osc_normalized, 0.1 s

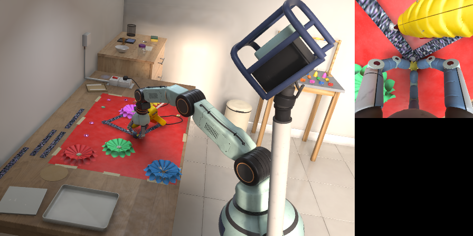R 492 -478 765, 5 -8 -100, -100 -1 -5, 17, tips 0 -17 132, 15 8 132, -14 8 132. Base. Camera 222 1124 1722, 4 -89 -45, -99 -11 13

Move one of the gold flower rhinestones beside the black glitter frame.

[0.001, 0.000, -0.002, 0.000, 0.000, 0.000, 0.81, 0.000, 0.000, 0.000, 0.000, 0.000, 0.000, 0.000, 0.000, 0.000, 0.000, 0.000, 0.000]
